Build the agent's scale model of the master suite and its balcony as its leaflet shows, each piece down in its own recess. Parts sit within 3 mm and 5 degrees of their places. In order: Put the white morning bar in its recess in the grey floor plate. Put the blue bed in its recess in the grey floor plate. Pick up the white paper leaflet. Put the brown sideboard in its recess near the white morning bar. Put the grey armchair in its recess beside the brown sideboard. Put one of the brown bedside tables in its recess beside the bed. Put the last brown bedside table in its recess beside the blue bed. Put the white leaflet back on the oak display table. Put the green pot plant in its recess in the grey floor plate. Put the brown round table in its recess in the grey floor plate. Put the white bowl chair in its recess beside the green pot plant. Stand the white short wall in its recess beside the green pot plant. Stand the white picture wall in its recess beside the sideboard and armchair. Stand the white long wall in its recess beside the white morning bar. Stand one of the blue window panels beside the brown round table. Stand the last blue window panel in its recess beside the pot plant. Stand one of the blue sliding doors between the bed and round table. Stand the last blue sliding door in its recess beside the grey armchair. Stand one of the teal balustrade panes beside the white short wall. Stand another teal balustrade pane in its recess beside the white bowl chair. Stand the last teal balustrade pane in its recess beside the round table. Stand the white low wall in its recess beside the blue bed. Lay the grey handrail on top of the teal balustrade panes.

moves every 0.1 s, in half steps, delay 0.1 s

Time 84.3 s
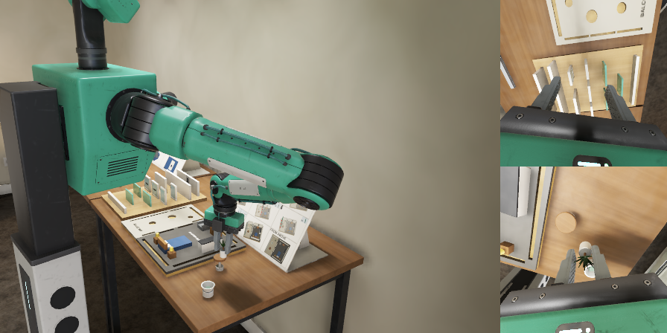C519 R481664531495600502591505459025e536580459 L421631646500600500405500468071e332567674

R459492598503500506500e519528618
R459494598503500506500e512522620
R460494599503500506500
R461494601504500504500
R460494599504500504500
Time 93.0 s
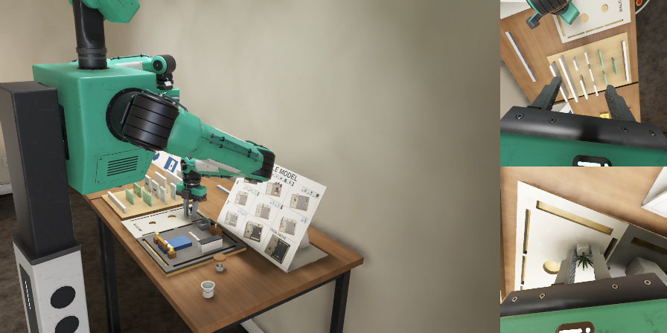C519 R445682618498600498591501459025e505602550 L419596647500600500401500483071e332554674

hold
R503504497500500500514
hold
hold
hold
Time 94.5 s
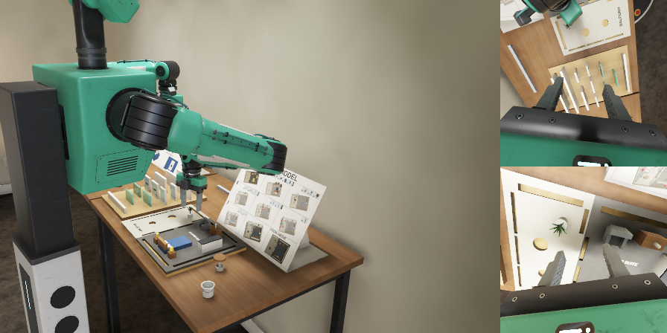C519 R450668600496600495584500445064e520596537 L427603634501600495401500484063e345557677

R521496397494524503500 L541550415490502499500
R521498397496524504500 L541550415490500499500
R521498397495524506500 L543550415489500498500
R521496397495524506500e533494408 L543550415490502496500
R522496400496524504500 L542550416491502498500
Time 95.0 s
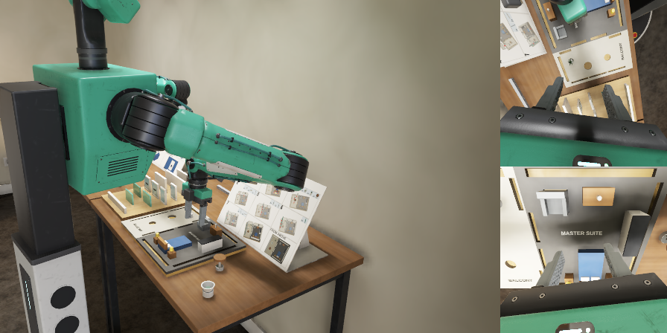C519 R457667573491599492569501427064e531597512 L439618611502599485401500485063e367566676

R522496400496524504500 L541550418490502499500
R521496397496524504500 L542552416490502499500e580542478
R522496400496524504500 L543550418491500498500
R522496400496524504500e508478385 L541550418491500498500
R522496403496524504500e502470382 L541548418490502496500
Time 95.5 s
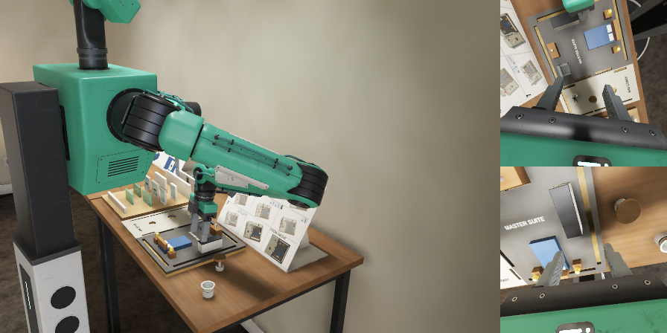C519 R463666545485599492550501413064e536594481 L452632588503597476401499486063e390579669

R520496402496524504500e494466374 L542550419490502496500
R519496403497524506500e485460372 L541550421490500499500
R520498404497524506500e477452372 L541550421490500499500
R520502404497524506500 L541550421490502496500
R519508409499524504500 L541550421490502496500
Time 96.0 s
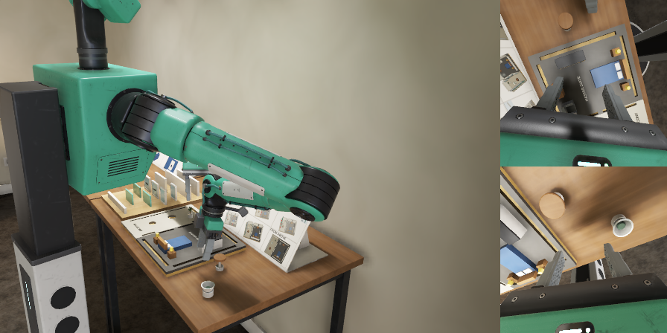C519 R470666518478597494528500404064e530582444 L464647565503594467401499488063e407593656

R513522427499524504500 L541550421491500498500
R508530450499522504500 L539552422491500498500e544546440
R503520476497514503500 L540556425489502498500e537544439
L538558432489502498500
L526558448490500496500
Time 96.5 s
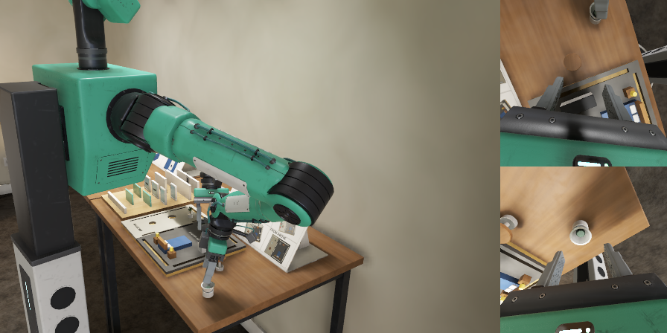C519 R474672503474597497510500400064e524576431 L476662543504591458401499490063e419606639

L516552465491500498500
R497498500 L506530484
L500508497499500499500
hold
L499498501
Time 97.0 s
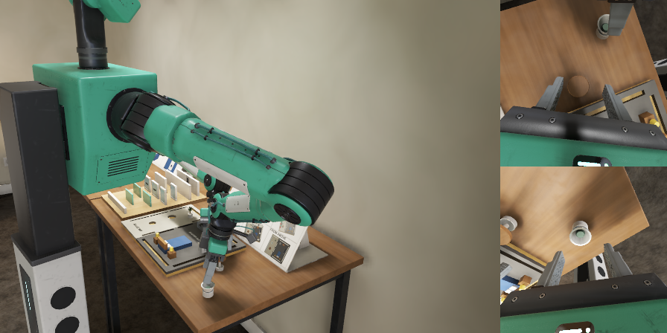C519 R474672503474597497510500401064e524576431 L479671536504589454400500490063e419612634

hold
hold
R496498502 L496498502
R494498503 L494498503
hold
hold
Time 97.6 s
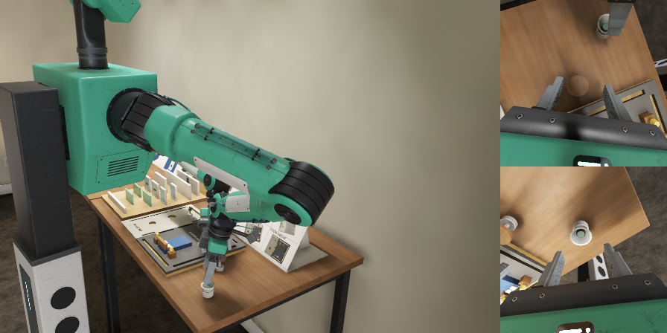C519 R473672504474597497510500401064e524576431 L479671537505589454401500490063e418612635

hold
L506510500
L514522499
L510528498
L503530500499500499490e500508492
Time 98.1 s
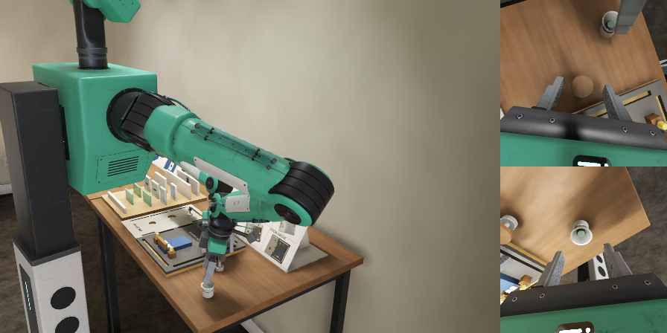C519 R473672504474597497510500401064e524576431 L482675537504588454401500490063e419613633

L497526500e500506494
L497518500e500508494
L497508500
hold
L497498500500500500460
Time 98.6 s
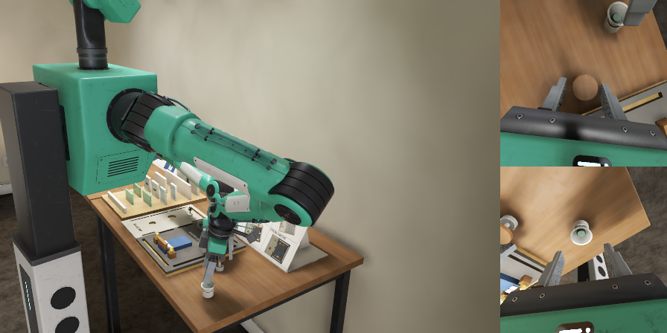C519 R473672504474597497510500401064e524576431 L482680537505588453401500490053e418615632

L497498500500500500460
L497498500500500500490
L497498500501500499490
L497498500501500499490
L497498500500500500500
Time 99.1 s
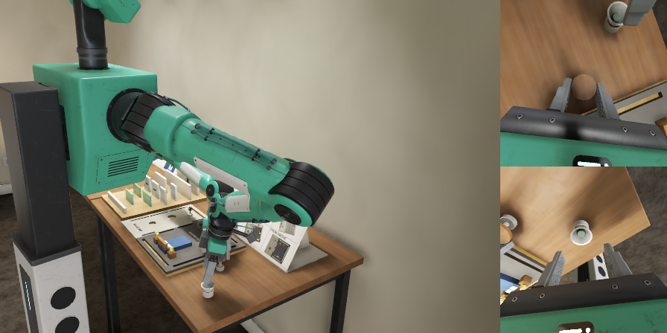C519 R473672504474597497510500401064e524576431 L481680537505588454401500490038e418615632

hold
hold
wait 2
L497486500
L497468500
L493438505500500503500
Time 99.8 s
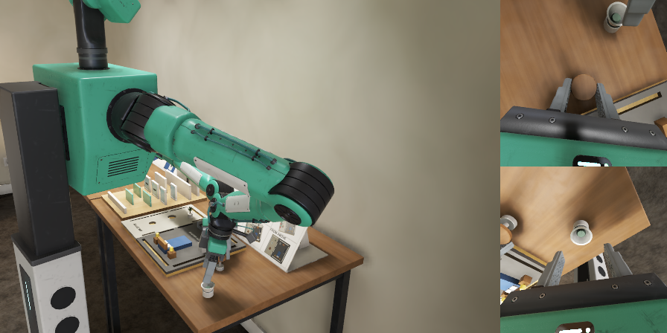C519 R473672504474597497510500401064e524576431 L481678537505588453401500490038e419613633

L485414510500500508500
L470410527499500510500e500456538
L452422543499500510500e482458552
L437448559499500510500e458470560
R496498502 L426476571499502510500e440482562
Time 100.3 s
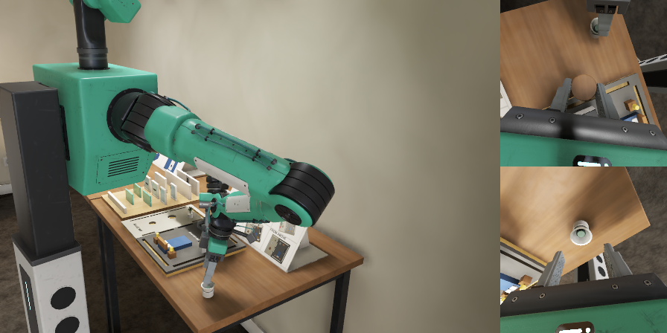C519 R473672504474597497510500401064e524576431 L476659542500588453401494489038e417605641

L422496575499502510500e427490561
L421508577499500510500e421494555
L421514574499500510500e419492553
L421514574499500510500
L422514575499500510500
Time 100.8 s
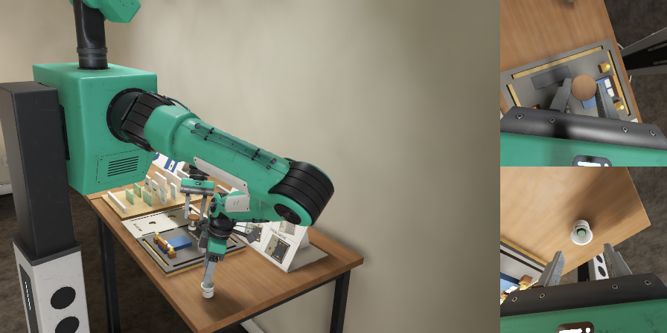C519 R473672504474597497510500401064e524576431 L453658565491587452402485490038e392601660

L422514575499500510500
L422512575499500510500
L422512575499500510500
L422514575499502510500e415472525
L422514572499502510500e419470520
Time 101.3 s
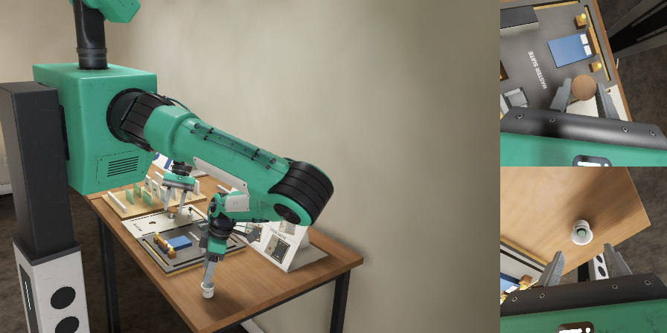C519 R473672504474597497510500401064e524576431 L432662586483586451404476490038e366596669

L430514566500500508500e425476513
L437518559500500508500e437482507
L455518543499500507500
L473518527
L486512512501500501500
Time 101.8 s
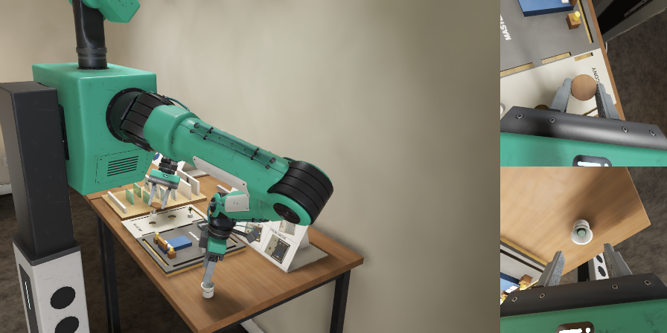C519 R473671504474597497510500401064e524576431 L416666601477584450406468490038e350591671

hold
hold
hold
hold
hold
L500516503
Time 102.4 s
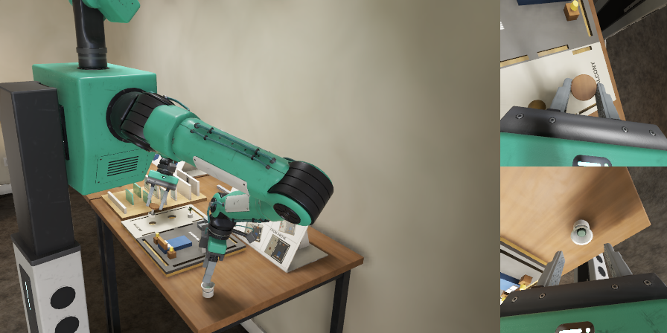C519 R473672504474597497510500401064e524576431 L415668602477584451406468490038e350591671

L500532506
L499530504
L497520503501500501500
L497512500
L499510499
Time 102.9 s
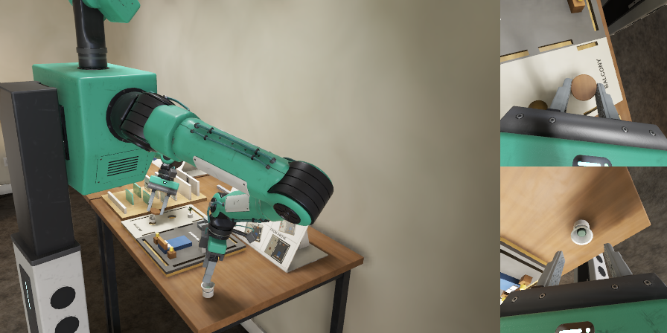C519 R473671504474597497510500401064e524576431 L415674603476584451406467490038e351594670

L500506500
L503502500
L501502499
L499502499500500497500
L496500499502500486500
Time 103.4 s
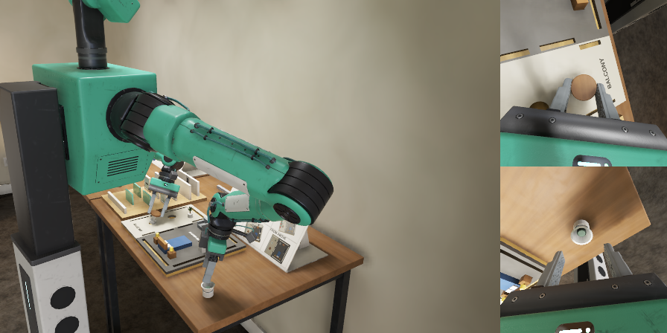C519 R473672504474597497510500401064e524576431 L416676603476584451406467490038e351595670

L493500499502500474500
L490504499503500470500
L490506499503500470500
L490506499503500473500
L493506499502500477500
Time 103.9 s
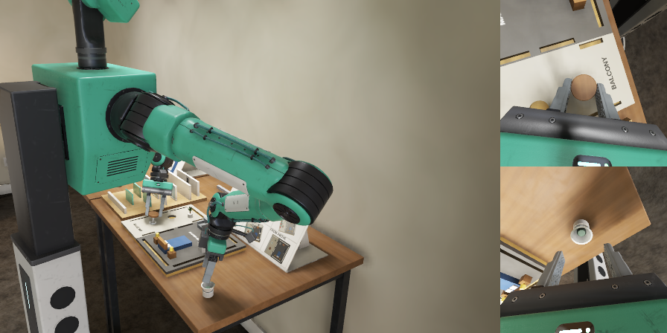C519 R473671504474597497510500401064e524576431 L414677603497589454401491490038e338593669

L496502499499500486500
L496502499
hold
L499502499501500501500
hold
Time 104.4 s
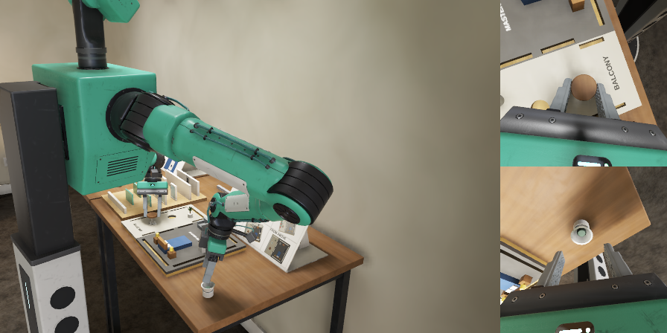C519 R473672504474597497510500401064e524576431 L413677603505589454401500490038e334592668

hold
L499502499500500500514
hold
hold
hold
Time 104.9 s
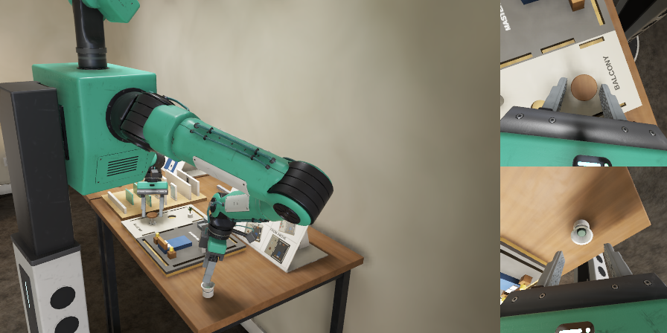C519 R473672504474597497510500401064e524576431 L413678603504589454401500490052e334593668

R499502499 L497494500
R503518500 L497472500
R506534500 L497450506501498501500e492472509
R504544498 L496442534507492501500
R501548499500500500490 L493446567513486501482
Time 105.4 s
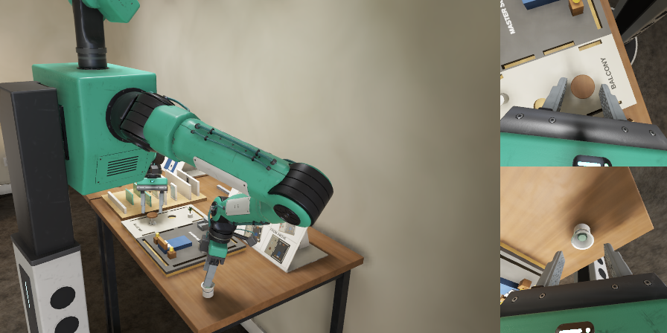C519 R474677504474597497510500401064e525579434 L413670605505589455401499488052e331587669

R499538499 L489462588514484502500
R497524500501500499460 L487478600514484502500
R497512500501500499460 L489488607516484504500
R499504499500500500463 L487492605516484504500
L490490605516482504500
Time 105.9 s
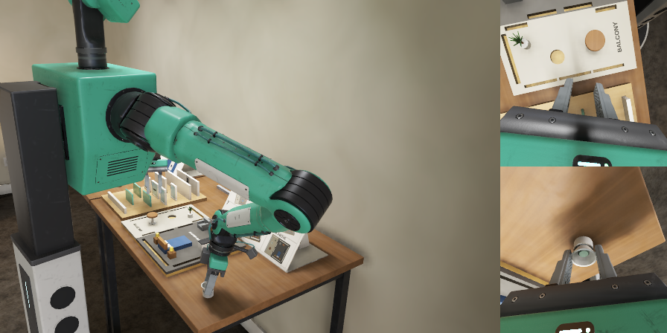C519 R474684504474597497510500401036e525582435 L410663628508594468403500475034e321578668

L487490605514482505500e486474498
L487492605516484506500
L487490608516484506500
L487490605516482506500
L487492605516482506500
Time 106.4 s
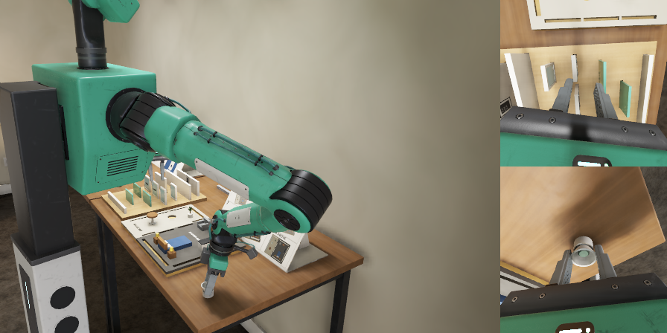C519 R474684504474596497510500401036e525582435 L406660661507598484409499458034e315572667

L487496605516484506500
L486502601514484508500
L488516581514482508500
L492528555513484507500
L497520527509492505500
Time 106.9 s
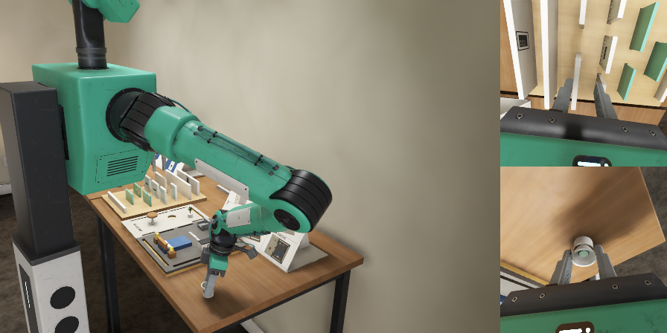C519 R474684504474597497510500401036e525582435 L403662687502600498418500443034e318573668

hold
L499498499
hold
hold
hold
